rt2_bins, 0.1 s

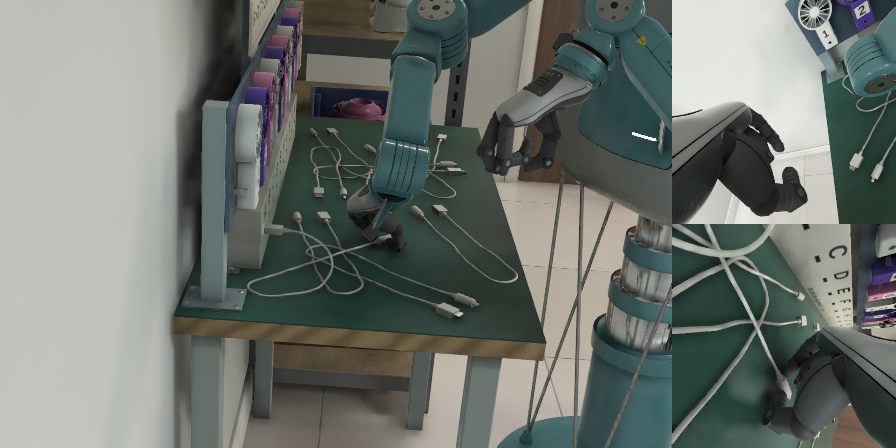R 442 -151 -1, -50 -11 -86, 21 -98 1, 11, tips 17 29 106, 18 65 107, 6 43 74. L 445 138 211, 0 0 -100, -100 0 0, 13, tips 18 -27 106, 17 -67 107, 6 -43 75. Base. Camera 1181 1011 605, -45 -80 -39, -88 46 6

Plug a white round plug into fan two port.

0 128 128 128 128 128 128 245 128 128 128 128 128 128 128 128 128 128 128 128 128 128 128 219 128 128 128 128 128 128 128 128 128 128 128 128
